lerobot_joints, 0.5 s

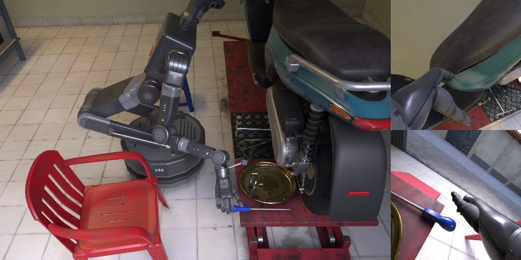R joints 12 21 32 94 -14 -64 73, 375 -637 353, 12 -16 -98, 1 -99 16, 0, tips 64 96 80, 23 81 105, 4 84 111, -13 78 106, -31 69 92. L joints 162 7 -66 75 89 -116 69, 504 -18 1048, 0 0 -100, -100 0 0, 96, tips 15 12 123, 21 -106 124, 4 -106 125, -13 -107 122, -28 -104 102. Torso joints 16. Camera 291 -1604 1585, -4 77 -63, 100 2 -4
{"right_j1.pos": 11.6, "right_j2.pos": 21.4, "right_j3.pos": 32.1, "right_j4.pos": 93.7, "right_j5.pos": -13.8, "right_j6.pos": -64.0, "right_j7.pos": 73.0, "right_grip.pos": 0, "right_thumb_x.pos": 64.2, "right_thumb_y.pos": 96.0, "right_thumb_z.pos": 79.6, "right_index_x.pos": 22.8, "right_index_y.pos": 81.0, "right_index_z.pos": 105.2, "right_middle_x.pos": 4.5, "right_middle_y.pos": 84.4, "right_middle_z.pos": 111.4, "right_ring_x.pos": -13.3, "right_ring_y.pos": 78.3, "right_ring_z.pos": 106.1, "right_little_x.pos": -31.2, "right_little_y.pos": 68.8, "right_little_z.pos": 91.5, "left_j1.pos": 161.8, "left_j2.pos": 7.2, "left_j3.pos": -65.8, "left_j4.pos": 74.8, "left_j5.pos": 89.1, "left_j6.pos": -115.5, "left_j7.pos": 68.6, "left_grip.pos": 100, "left_thumb_x.pos": 15.1, "left_thumb_y.pos": 12.0, "left_thumb_z.pos": 123.1, "left_index_x.pos": 21.1, "left_index_y.pos": -105.7, "left_index_z.pos": 124.2, "left_middle_x.pos": 4.0, "left_middle_y.pos": -106.2, "left_middle_z.pos": 125.3, "left_ring_x.pos": -12.5, "left_ring_y.pos": -106.9, "left_ring_z.pos": 121.6, "left_little_x.pos": -28.1, "left_little_y.pos": -104.4, "left_little_z.pos": 102.2, "t1.pos": 15.9}

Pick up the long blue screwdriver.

{"right_j1.pos": 18.4, "right_j2.pos": 20.4, "right_j3.pos": 28.7, "right_j4.pos": 80.0, "right_j5.pos": -20.9, "right_j6.pos": -55.4, "right_j7.pos": 78.1, "right_grip.pos": 0, "right_thumb_x.pos": 64.5, "right_thumb_y.pos": 96.3, "right_thumb_z.pos": 78.8, "right_index_x.pos": 22.8, "right_index_y.pos": 80.8, "right_index_z.pos": 105.2, "right_middle_x.pos": 4.5, "right_middle_y.pos": 85.0, "right_middle_z.pos": 111.5, "right_ring_x.pos": -13.4, "right_ring_y.pos": 78.9, "right_ring_z.pos": 105.8, "right_little_x.pos": -31.3, "right_little_y.pos": 68.7, "right_little_z.pos": 91.5, "left_j1.pos": 161.9, "left_j2.pos": 7.2, "left_j3.pos": -65.8, "left_j4.pos": 74.8, "left_j5.pos": 89.2, "left_j6.pos": -115.6, "left_j7.pos": 68.6, "left_grip.pos": 100, "left_thumb_x.pos": 15.1, "left_thumb_y.pos": 12.0, "left_thumb_z.pos": 123.1, "left_index_x.pos": 21.1, "left_index_y.pos": -105.7, "left_index_z.pos": 124.2, "left_middle_x.pos": 4.0, "left_middle_y.pos": -106.2, "left_middle_z.pos": 125.3, "left_ring_x.pos": -12.5, "left_ring_y.pos": -106.9, "left_ring_z.pos": 121.6, "left_little_x.pos": -28.1, "left_little_y.pos": -104.4, "left_little_z.pos": 102.2, "t1.pos": 15.9}
